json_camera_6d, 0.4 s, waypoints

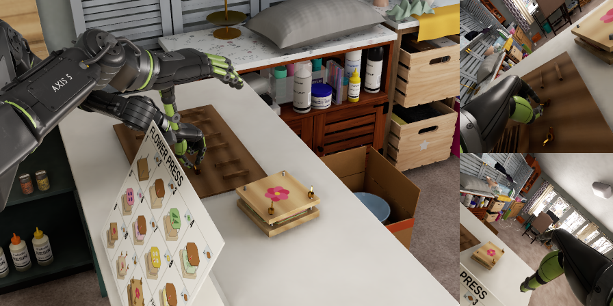R -45 -83 974, 37 61 70, 71 -67 22, 96, tips 15 -12 123, 21 106 124, 4 107 125, -13 107 122, -28 105 102. L -93 25 1517, 13 79 61, -80 44 -40, 0, tips 16 -37 122, 16 -58 123, 6 -44 73, -10 -40 65, -22 -39 59. Base. Camera 870, -4 -84 -54
{"right": {"position": [-0.045, -0.083, 0.974], "rotation": [-0.606, -0.411, 0.681, 0.705, -0.674, 0.222], "gripper": 0.096, "thumb": [0.015, -0.012, 0.123], "index": [0.021, 0.106, 0.124], "middle": [0.004, 0.107, 0.125], "ring": [-0.013, 0.107, 0.122], "little": [-0.028, 0.105, 0.102]}, "left": {"position": [-0.093, 0.025, 1.517], "rotation": [0.583, 0.434, -0.687, -0.802, 0.441, -0.403], "gripper": 0.000, "thumb": [0.016, -0.037, 0.122], "index": [0.016, -0.058, 0.123], "middle": [0.006, -0.044, 0.073], "ring": [-0.010, -0.040, 0.065], "little": [-0.022, -0.039, 0.059]}, "base": [0.000, 0.000, 0.000]}

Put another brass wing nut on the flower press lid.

{"right": {"position": [-0.046, -0.083, 0.973], "rotation": [-0.606, -0.413, 0.680, 0.706, -0.673, 0.220], "gripper": 0.096, "thumb": [0.014, -0.012, 0.123], "index": [0.021, 0.106, 0.124], "middle": [0.004, 0.106, 0.125], "ring": [-0.013, 0.107, 0.122], "little": [-0.029, 0.105, 0.102]}, "left": {"position": [-0.092, 0.031, 1.521], "rotation": [0.588, 0.430, -0.686, -0.798, 0.446, -0.405], "gripper": 0.000, "thumb": [0.015, -0.032, 0.124], "index": [0.015, -0.062, 0.125], "middle": [0.006, -0.044, 0.075], "ring": [-0.010, -0.040, 0.066], "little": [-0.021, -0.039, 0.060]}, "base": [0.000, 0.000, -0.001]}
